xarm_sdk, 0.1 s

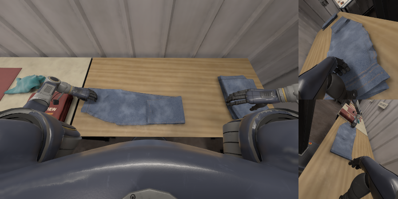R 273 -481 1042, 0 0 -100, 27 96 0, 96, tips 15 -12 123, 21 106 124, 4 107 126, -12 107 122, -28 105 102. L 395 449 841, 0 -2 -100, 0 100 -2, 55, tips 15 -11 124, 21 -82 125, 4 -82 125, -12 -82 121, -28 -84 109. Base. Head 0 66. Camera 92 0 1537, 41 0 -91, 0 -100 0
right.set_servo_cartesian([273.4, -480.6, 1042.3, -179.9, 0.0, 164.4])
right.set_gripper_position(850)
right.move_thumb(15.3, -12.3, 123.0)
right.move_index(21.1, 106.0, 124.1)
right.move_middle(3.7, 106.6, 125.6)
right.move_ring(-12.4, 107.2, 121.7)
right.move_little(-27.6, 104.7, 101.8)
left.set_servo_cartesian([395.2, 449.4, 840.7, -178.9, 0.1, 179.8])
left.set_gripper_position(488)
left.move_thumb(14.9, -11.5, 124.1)
left.move_index(20.8, -81.5, 125.2)
left.move_middle(3.8, -81.8, 125.2)
left.move_ring(-12.3, -82.0, 121.5)
left.move_little(-27.6, -84.1, 109.1)
base.move(0.0, 0.0, 0.0)
head.move(0.1, 65.9)

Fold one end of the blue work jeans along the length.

right.set_servo_cartesian([273.4, -480.7, 1042.3, -179.9, 0.0, 164.4])
right.move_thumb(15.0, -11.7, 123.3)
right.move_index(21.0, 106.6, 124.6)
right.move_middle(4.0, 106.4, 125.9)
right.move_ring(-12.4, 107.2, 121.1)
right.move_little(-27.6, 104.8, 101.7)
left.set_servo_cartesian([395.1, 449.0, 837.5, -178.7, 0.1, 179.8])
left.set_gripper_position(489)
left.move_thumb(14.9, -11.6, 124.6)
left.move_index(20.8, -81.6, 125.2)
left.move_ring(-12.3, -82.1, 121.5)
left.move_little(-27.6, -84.2, 109.1)
base.move(0.1, -0.1, 0.0)
